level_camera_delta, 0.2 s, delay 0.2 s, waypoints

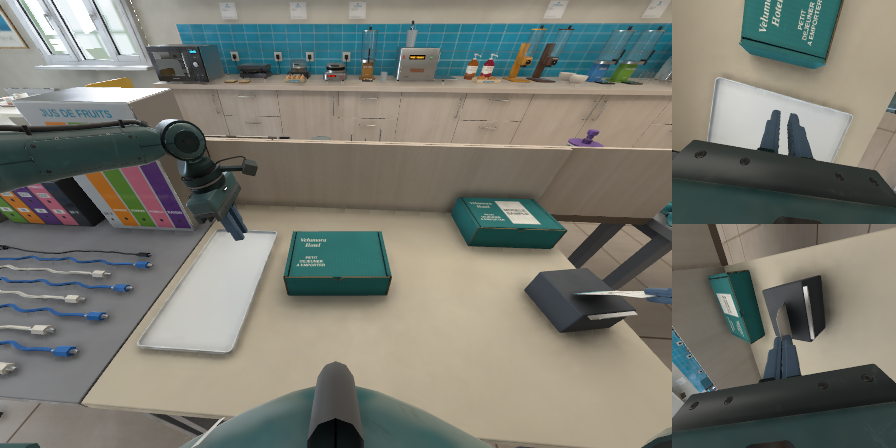R 535 335 216, -6 76 65, 6 66 -75, 0. L -214 343 382, 20 98 0, -1 0 -100, 12. Base. Head 0 40. Camera 501, 0 64 77, 100 0 0

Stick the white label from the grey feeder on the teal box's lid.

R466478516499498499501 L500501499500500500500 B500500499 E500501
